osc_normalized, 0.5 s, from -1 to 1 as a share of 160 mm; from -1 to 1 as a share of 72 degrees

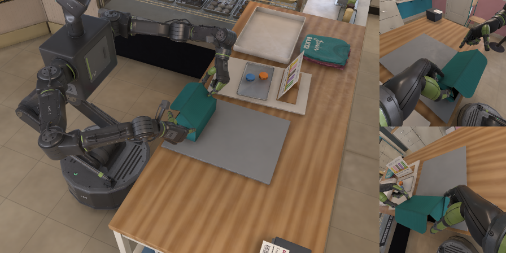R 559 -161 124, -20 86 -46, 91 -2 -42, 66, tips 15 -9 124, 15 102 125, 7 44 74, -10 40 66, -21 39 60. L 577 48 123, -49 -40 -78, -77 62 16, 24, tips 15 -20 124, 15 -74 126, 7 -44 74, -10 -40 66, -21 -39 60. Base. Camera 923 -988 1114, -25 62 -75, 92 38 1

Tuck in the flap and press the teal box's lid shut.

[-0.009, 0.150, 0.008, 0.013, 0.037, -0.001, -0.39, 0.000, 0.000, 0.000, 0.000, 0.000, 0.000, 0.000, 0.000, 0.000, 0.000, 0.000, 0.000, 0.000, 0.000, 0.000, -0.049, 0.037, 0.003, 0.002, 0.002, -0.078, 0.52, 0.000, 0.000, 0.000, 0.000, 0.000, 0.000, 0.000, 0.000, 0.000, 0.000, 0.000, 0.000, 0.000, 0.000, 0.000, 0.000, 0.000, 0.000]
